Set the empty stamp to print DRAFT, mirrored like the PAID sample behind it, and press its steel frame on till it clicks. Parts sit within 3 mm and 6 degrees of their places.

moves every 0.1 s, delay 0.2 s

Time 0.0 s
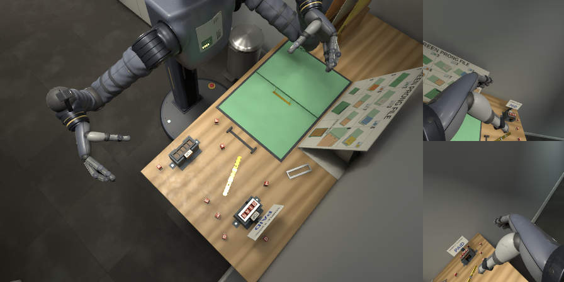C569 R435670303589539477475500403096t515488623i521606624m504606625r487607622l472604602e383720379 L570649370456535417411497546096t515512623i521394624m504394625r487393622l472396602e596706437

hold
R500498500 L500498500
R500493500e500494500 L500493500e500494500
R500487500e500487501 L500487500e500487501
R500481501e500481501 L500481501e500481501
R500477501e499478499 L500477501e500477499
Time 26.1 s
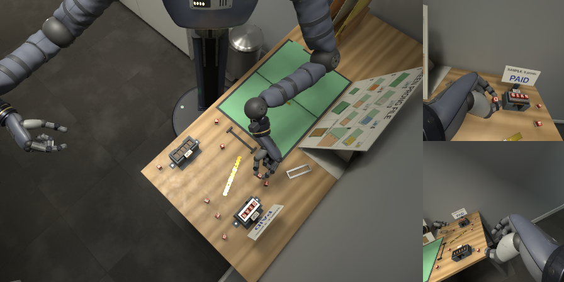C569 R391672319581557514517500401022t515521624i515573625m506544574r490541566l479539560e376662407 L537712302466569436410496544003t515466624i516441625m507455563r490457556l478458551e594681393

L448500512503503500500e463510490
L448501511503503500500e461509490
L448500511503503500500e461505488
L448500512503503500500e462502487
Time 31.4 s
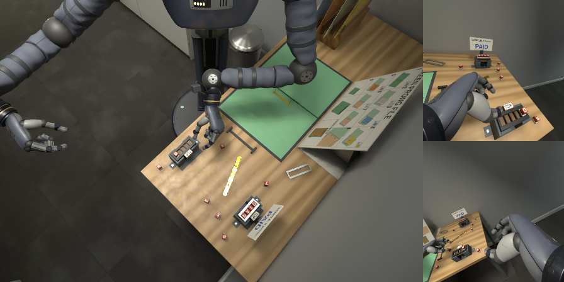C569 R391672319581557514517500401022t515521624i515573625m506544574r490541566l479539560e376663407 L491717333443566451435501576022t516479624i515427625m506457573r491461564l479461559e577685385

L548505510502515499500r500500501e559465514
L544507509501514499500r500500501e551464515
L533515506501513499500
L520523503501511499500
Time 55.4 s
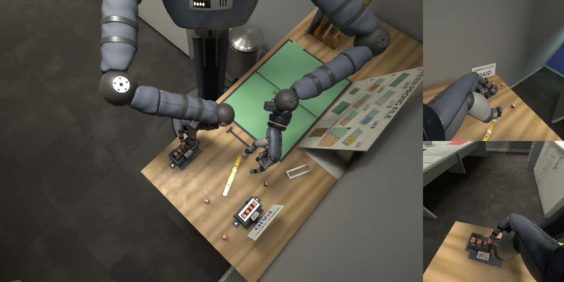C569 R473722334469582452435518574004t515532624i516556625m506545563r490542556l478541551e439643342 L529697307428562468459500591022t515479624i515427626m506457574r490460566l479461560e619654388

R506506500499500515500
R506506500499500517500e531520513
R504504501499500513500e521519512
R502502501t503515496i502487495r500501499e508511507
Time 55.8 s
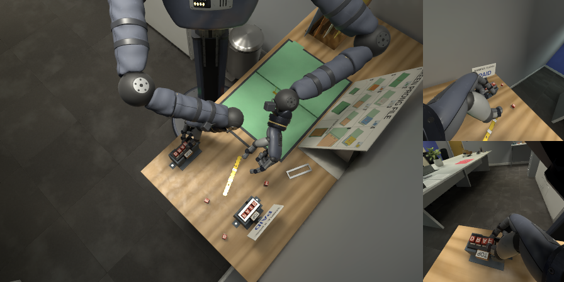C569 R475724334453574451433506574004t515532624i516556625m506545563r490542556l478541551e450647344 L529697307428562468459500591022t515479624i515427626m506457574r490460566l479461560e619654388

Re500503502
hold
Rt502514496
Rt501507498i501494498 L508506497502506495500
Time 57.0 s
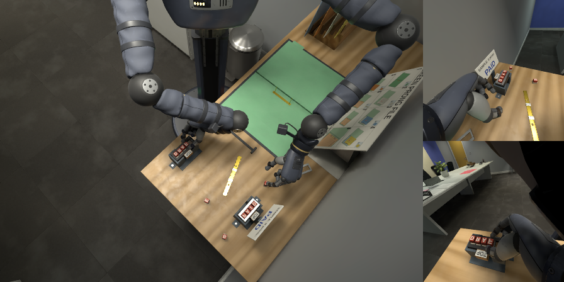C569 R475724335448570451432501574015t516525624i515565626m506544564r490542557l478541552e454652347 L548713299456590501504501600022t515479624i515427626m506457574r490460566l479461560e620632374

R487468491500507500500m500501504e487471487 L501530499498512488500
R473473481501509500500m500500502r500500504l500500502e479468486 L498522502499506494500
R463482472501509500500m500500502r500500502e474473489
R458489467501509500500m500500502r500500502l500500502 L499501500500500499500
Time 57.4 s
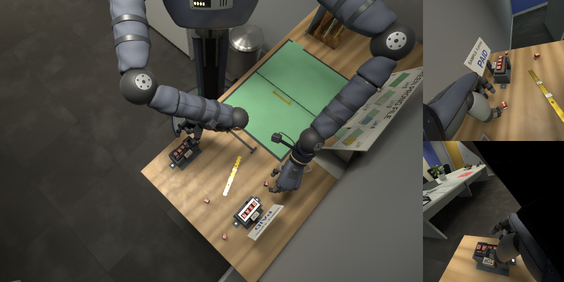C569 R472712333445570454437501577022t515521624i515572626m506544571r490540563l479539557e452642342 L552726298477597506525500597022t515479624i515427626m506457574r490460566l479461560e611628364

R457491466500510499500m500500502
R457491466500510499500r500500501 L500500501
R457490466500509500500l501500501
R457491467501509500500
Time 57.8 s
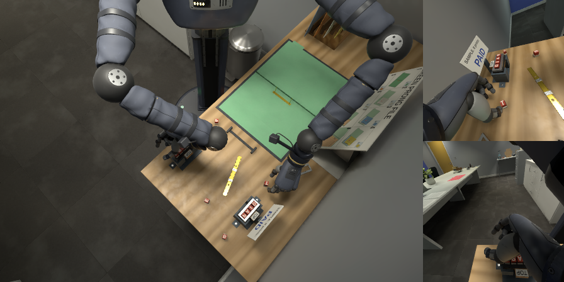C569 R454707319440571463448501586022t515521624i515572626m506544573r490540566l478539559e440633339 L552727298478597506526500597022t515479624i515427626m506457574r490460566l479461560e610629363

R458491467500509500500 L500500500
R460491468500508499500
R463492471500507499500e493494500
R468493476500507500500
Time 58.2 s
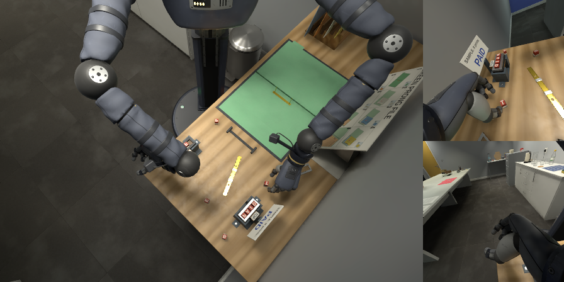C569 R435703306436571472461500592022t515521624i515572626m506544574r490540566l479539560e430630340 L552727298478597506526500597022t515479624i515427626m506457574r490460566l479461560e611629363

R474494479500506500500
R483496486
R493498494500501500500
hold
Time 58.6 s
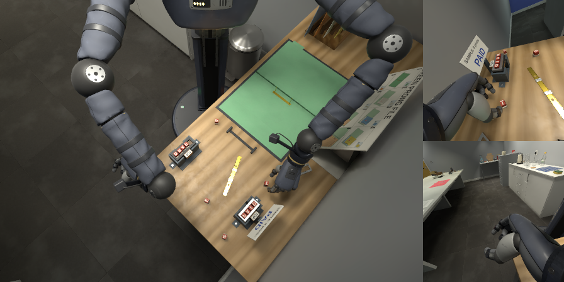C569 R422700296434572479470500595022t515521624i515572626m506544574r490540566l479539560e429629340 L552727298478597506526500597022t515479624i515427626m506457574r490460566l479461560e610629363

hold
hold
L500501500i500503499
L499507500t500495500i500507499
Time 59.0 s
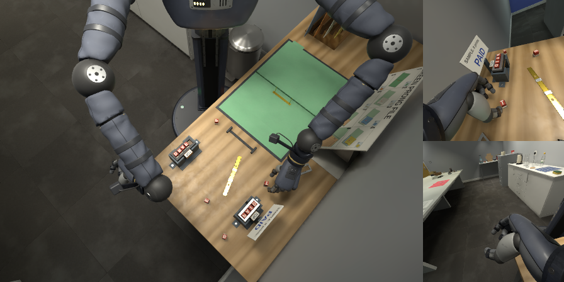C569 R421700296434572479470500595022t515521624i515572626m506544574r490540566l479539560e429629340 L552727298478597506526500597022t515479624i515427626m506457574r490460566l479461560e610629363

L497515501i500506500
L496518501
L497517501t500496500i500504500
L498514501t500496500i500505500
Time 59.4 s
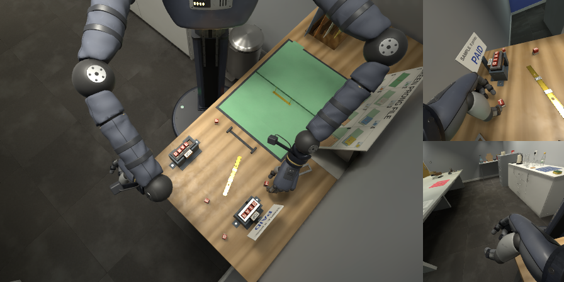C569 R421700296434572479470500595022t515521624i515572626m506544574r490540566l479539560e429629340 L551732298478597506526500597015t515474624i515433625m506457574r490460566l479461560e610632363

L498511501t500496500i500505500
Lt500496500i500505500
Lt500496500i501506500
L500500500t500496500i501506500
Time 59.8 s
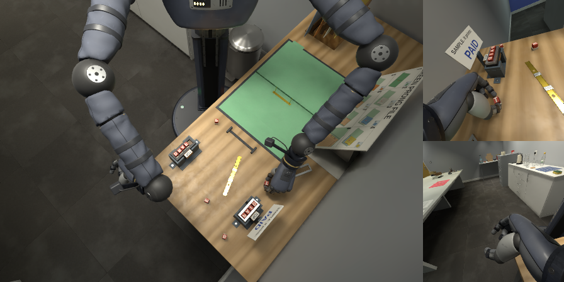C569 R421700296434572479470500595022t515521624i515572626m506544574r490540566l479539560e429629340 L550737298478597506526500597008t515470624i515438626m506457574r490460566l479461560e608638363

L500500500500501500500t499500500i500503500
Lt500494498i500505498m500500499l500500499
Lt501489497i502510496m500500497r500500497l501500497
Lt502485495i502513494
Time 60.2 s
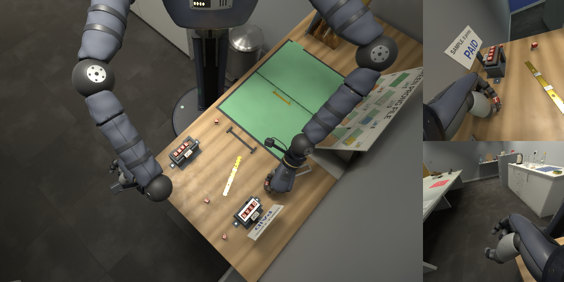C569 R421700296434572479470500595022t515521624i515572626m506544574r490540566l479539560e429629340 L550737298478597506527500596005t515469625i516441626m506457574r490460566l479461560e607638363

Li502513495m500500497r500500497l501499497
L500498501t502485495i502513495m500500497r500500497l501499497
L498488501500499500500m500500497r500500497
L494476503500496500500m500500497r500500497l500500498
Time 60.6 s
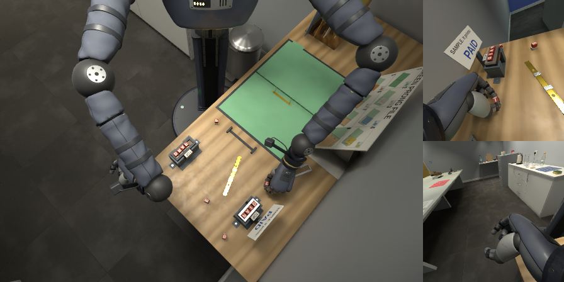C569 R421700296434572479470500595022t515521624i515572626m506544574r490540566l479539560e429629340 L550737298478597506527500596002t515467624i516443625m506456571r490460563l479461556e607637363

L481472510500491500500
L469474517500485500500m500500497r500499497l500500498e507512512
L461478521502481501500e498516505
L457481521503480503500m500500497l500499498e490516497
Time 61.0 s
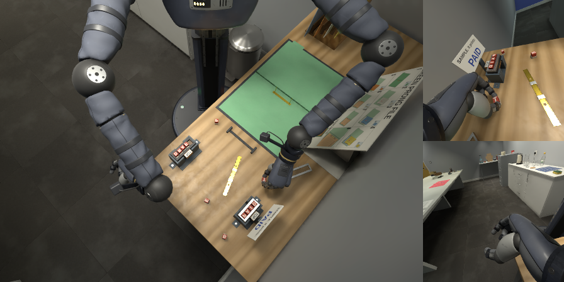C569 R421700295434572479470500595022t515521624i515572626m506544574r490540566l479539560e429629340 L545728301478597504518500598002t515467624i516442625m506456568r490460559l479460554e611636366

L455484522503480505500m500500497r499499498e485517493
L456484523503480505500e480517490
L457484524503480505500e474518487
L457485524503481505500t502486496m500499499r500498499l500499499e470519486
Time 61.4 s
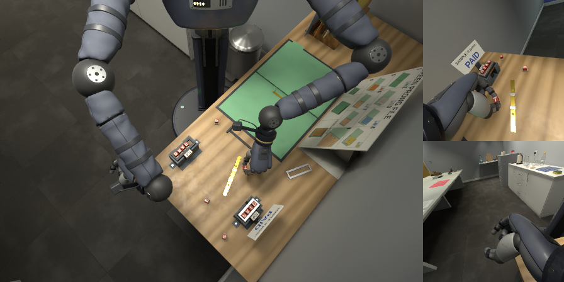C569 R421700296434572479470500595022t515521624i515572626m506544574r490540566l479539560e429629340 L527720311472596500488496599002t515467624i516442625m507456564r490458557l479459551e608643366

L456487524503481505500e465521486
L456489524503480505500e459523487
L455493524502480505500e454525490
L455497524501481505500e450527494
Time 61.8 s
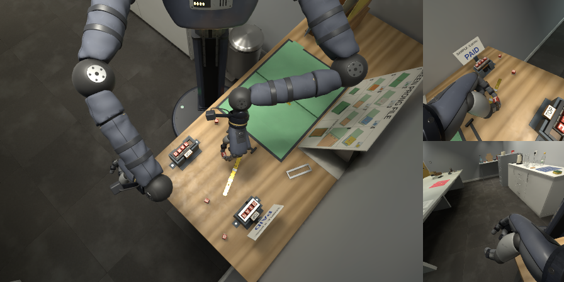C569 R421700296434572479470500595022t515521624i515572626m506544574r490540566l479539560e429629340 L508713321465594495461490591003t515467624i516442625m507455563r490457556l478458551e595652361

L458501523501482505500e451526498
L462504522501483506500e454524503
L468508518500485505500e461521506
L475512514500488504500e468517508
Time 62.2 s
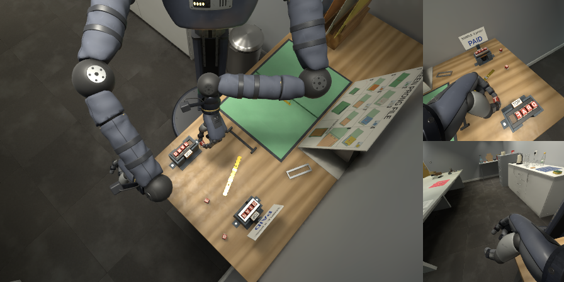C569 R421700296434572479470500595022t515521624i515572626m506544574r490540566l479539560e429629340 L489712331460591487438484577003t515467624i516442625m507455563r490457556l478458550e575663358

L485515509500493502500
L494515503
L499511501
L501505500
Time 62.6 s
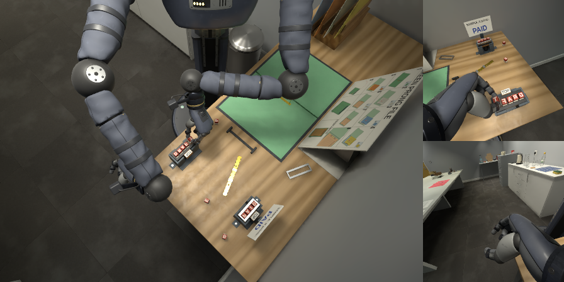C569 R421700296434572479470500595022t515521624i515572626m506544574r490540566l479539560e429629340 L480718336459589481428481567003t515467624i516442625m507455563r490457556l478458550e562670362

hold
hold
hold
L500501500500501500500
L499503501500502501500
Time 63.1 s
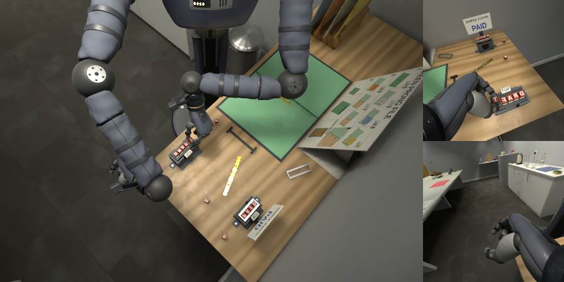C569 R421700296434572479470500595022t515521624i515572626m506544574r490540566l479539560e429629340 L480720336458589481428481567003t515467624i516442625m507455563r490457556l478458550e561671363

L499504501500502501500
L500504501
L501503500
L503502500
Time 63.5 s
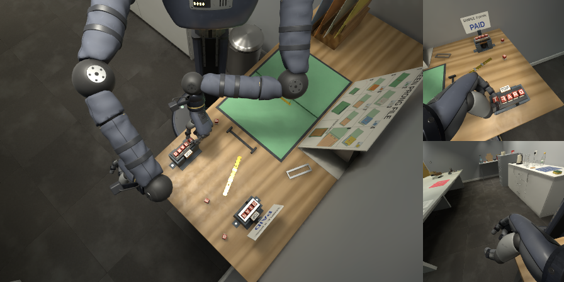C569 R421700296434572479470500595022t515521624i515572626m506544574r490540566l479539560e429629340 L480721336457589482430480569003t515467624i516442625m507455563r490457556l478458550e562671363

L504501500
L502501500
L499502500500500497500
L496503500501500490500
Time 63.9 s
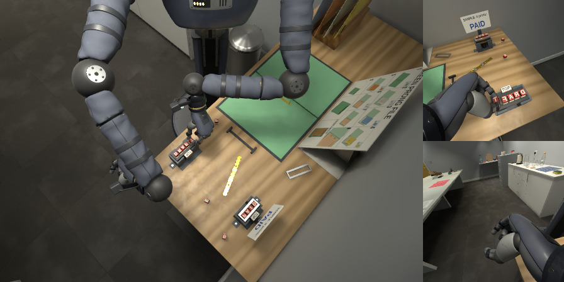C569 R421700296434572479470500595022t515521624i515572626m506544574r490540566l479539560e429629340 L481722336457589482430480569003t516467624i516442625m507455563r490457556l478458550e563672363

L494503500501500486500e472495493
L493503500501500484500
L493503499501500483500
L495502500501500488500e477501502
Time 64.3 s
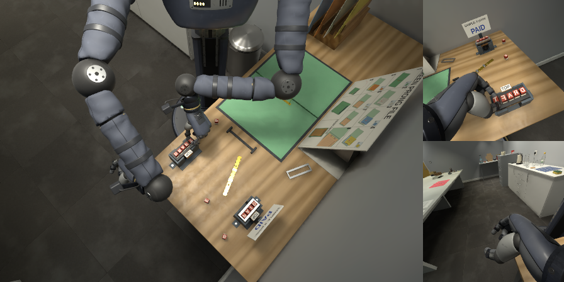C569 R421700296434572479470500595022t515521624i515572626m506544574r490540566l479539560e429629340 L480723336470594483428490569003t516467624i516442625m507455563r490457556l478458550e557671362

hold
hold
L501500500
Lt501488496i502511496
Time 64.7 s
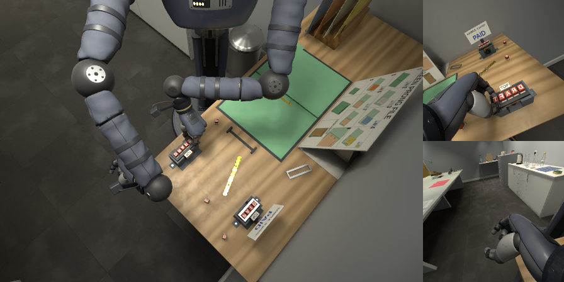C569 R421700296434572479470500595022t515521624i515572626m506544574r490540566l479539560e429629340 L478724336484597484427500569003t516467624i516442625m507455563r490457556l478458550e547670362

Lt501495499i501505499
L500500500501500499500t500501500i500499500e499504504
Lt500502500i500498500e499505505
L500501500t500503500i499497500
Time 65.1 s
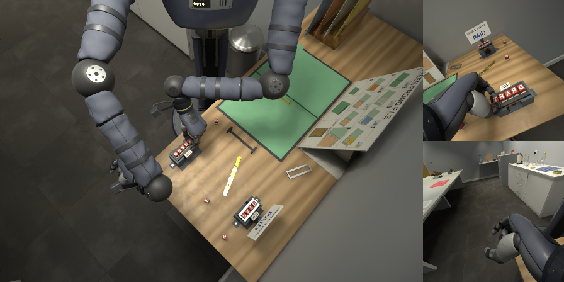C569 R421700296434572479470500595022t515521624i515572626m506544574r490540566l479539560e429629340 L479724336484597484427499569004t516467624i516442625m507455563r490457556l478458550e547670362

L500500500t500504500i499496500
L500497500t500510500i499489500m500501504r500502504l500501503
L500488500t500508500i500490500
L501479501499500501500i500492500m500501508r500502507l501502506
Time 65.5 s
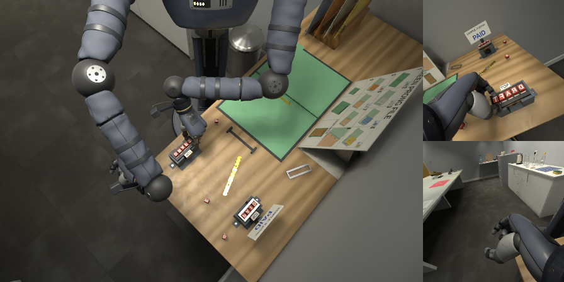C569 R421700296434572479470500595022t515521624i515572626m506544574r490540566l479539560e429629340 L479724336485598485427499569010t516471624i515438625m507455563r490457556l478458551e547672363

L502474502m500501507r500500504l501501503
L502473502m500500506r500500504e502486488
L502481501l500500502e500485487
Lr500500502e499492493
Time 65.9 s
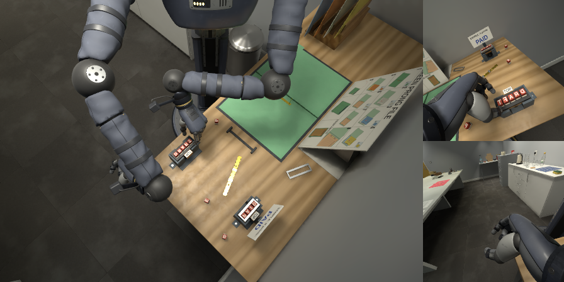C569 R421700296434572479470500595022t515521624i515572626m506544574r490540566l479539560e429629340 L479715337483597484427499569021t515478624i515428625m507457572r490459562l479460556e548670362

Lr500500502
Lm500500501l500500502
Lr500501501
Lt500502501i500497501
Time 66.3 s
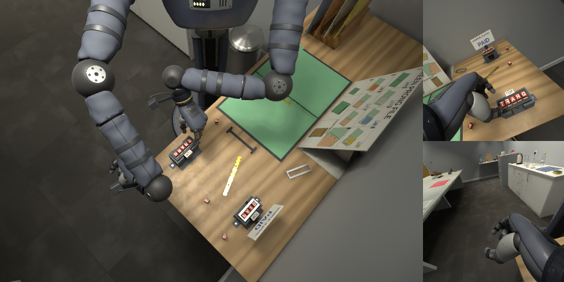C569 R421700296434572479470500595022t515521624i515572626m506544574r490540566l479539560e429629340 L479712337484597484427499569022t515479624i515428625m507457574r490459565l478461559e548666358

Lt499511502i499487502
Lt499523501i499476500
Lt500528498i500473497
Lt500522497i501481497
L500499501
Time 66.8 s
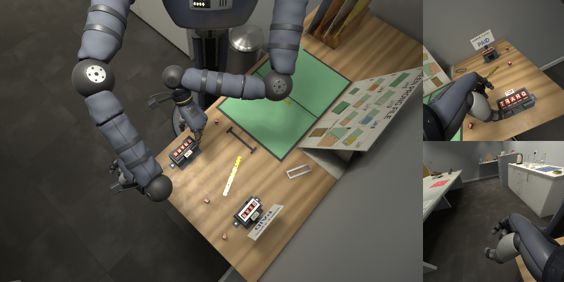C569 R421700296434572479470500595022t515521624i515572626m506544574r490540566l479539560e429629340 L479712337484597484427499569048t515495626i514409627m507457574r490460566l478460559e548666358

hold
hold
hold
L517503496501502499500t501493501i500503501
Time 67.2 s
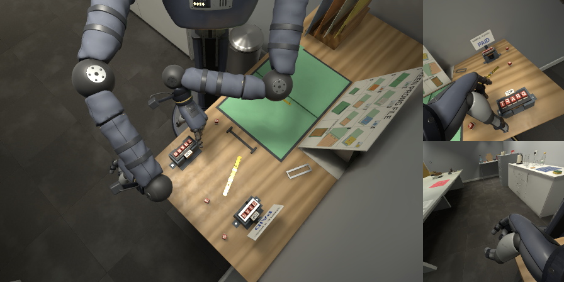C569 R421700296434572479470500595022t515521624i515572626m506544574r490540566l479539560e429629340 L479712337484597484427499569070t515512623i515397624m507457574r490460566l478460559e548666358

L534505492501504498500t501485501i500512501
L545506489502505498500t500485499i500512501e547493497
L548506489502506498500t500488494i500510496e549490498
L549506489502506498500t500489487i500509489e551488501
L548506489502506498500t501490485i501512483e549487505
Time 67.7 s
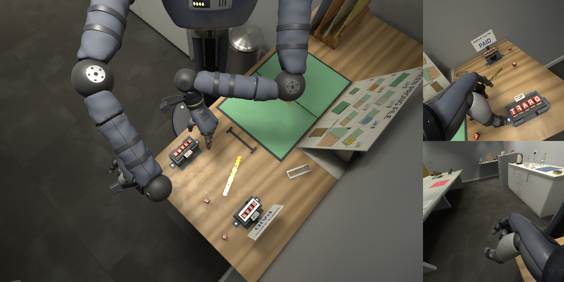C569 R421700296434572479470500595022t515521624i515572626m506544574r490540566l479539560e429629340 L491713334485598486431500572051t516498624i515408626m507457574r490460566l478460559e560665357

L547506489502506498500t500494497i500503498e548486508
L548507489502506498500t499500499i499500497e546485510
L548507489502505498500t499500498i499500499e544484512
L548506489502505497500t500496495i501506495m500500498r500500499l501500499e541483514
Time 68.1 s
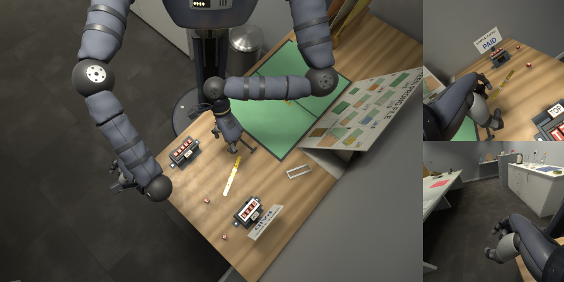C569 R421700296434572479470500595022t515521624i515572626m506544574r490540566l479539560e429629340 L512716329487599490438499578032t516485611i516420613m507457574r490460566l478460559e582660359

L548506488501506497500t500492496i501508497m500500497r500500497l501500497e539482516
L548506489501506497500t500502501i500499500m499500500r500500501l501500500e537482518
L548507489502506498500t500499499i500501496m499500500r500500501e534482520
L548506489502506498500t500503498i500497496m500500502r500500502l500500502e531481520
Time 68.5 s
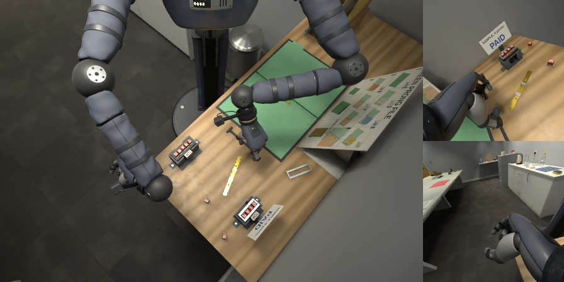C569 R421700296434572479470500595022t515521624i515572626m506544574r490540566l479539560e429629340 L532719324490599494444500583027t515482608i516424611m507456573r490460565l479460558e600652364

L548506489501506497500i500499497e528482520
L548507489501505497500e524485520
L548506488501505498500e522485520
L547507489501506498500e519486519
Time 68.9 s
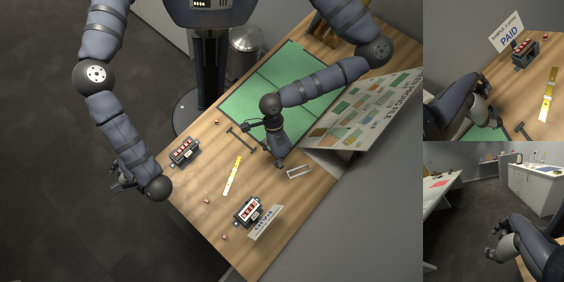C569 R421700296434572479470500595022t515521624i515572626m506544574r490540566l479539560e429629340 L553722319493600497452500588029t516483607i516423607m506457574r490460566l479461559e613645373

L545509490501506497500e515489517
L542512491501505497500e510494513
L532519493501505498500e504499506
L521525495500504498500
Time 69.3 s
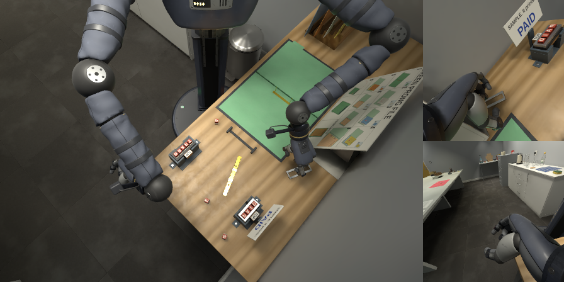C569 R421700296434572479470500595022t515521624i515572626m506544574r490540566l479539560e429629340 L573725314497600499460500592030t515484607i516422607m506457574r490460566l479461559e622639380

L510527497500503498500
L503524499
L500514500
hold
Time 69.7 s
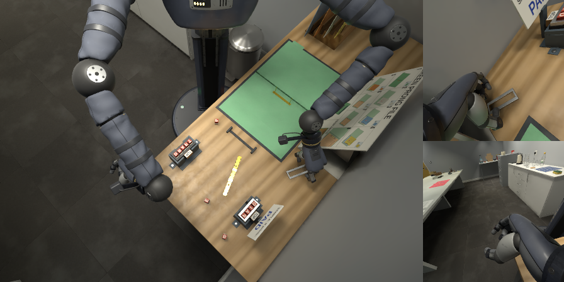C569 R421700296434572479470500595022t515521624i515572626m506544574r490540566l479539560e429629340 L583735311500600500465500594030t515484607i516422607m506457574r490460566l479461559e622641382

hold
hold
L500506500t501497500i501504500
L500512500t501495500i501505500
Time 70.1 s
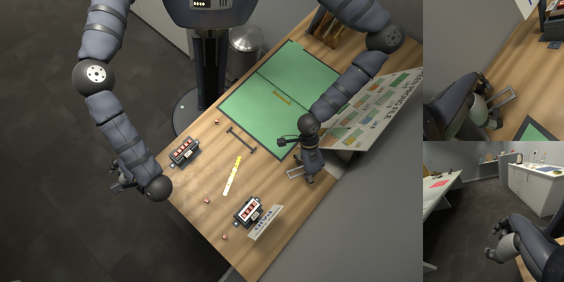C569 R421700296434572479470500595022t515521624i515572626m506544574r490540566l479539560e429629340 L583739311500600500466500594030t515484607i516422607m506457574r490460566l479461559e621643381

L499513500i501505500
L499510500t500496500i500505500
L500506500t500498500i500505500
Lt500498499i500505500
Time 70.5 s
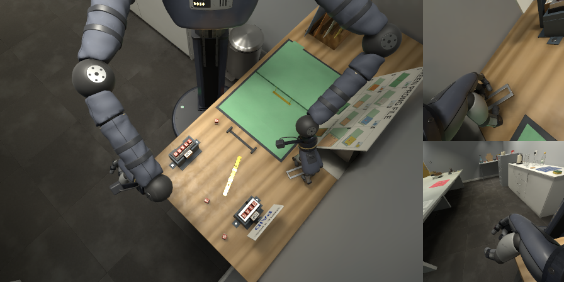C569 R421700296434572479470500595022t515521624i515572626m506544574r490540566l479539560e429629340 L583743311500600500466500594023t516479607i517427608m506457574r490460566l479461559e619645381

L500500501i501505500
Lt501497500i501505500
Lt500499500i500502499
Lt500497499i500503498m500500498r500500498l500500499
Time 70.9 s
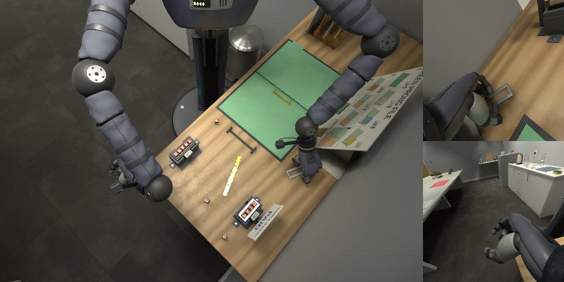C569 R421700296434572479470500595022t515521624i515572626m506544574r490540566l479539560e429629340 L583744311500600500465500594018t516477606i517433608m506457574r490460566l479461559e619646381

Lt501495499i501505498m500500497l500500498
Lr500500497
L499498500i501506498m500500498l500500498
L497488500t500495498i501507497m500500498r500499498l500500498
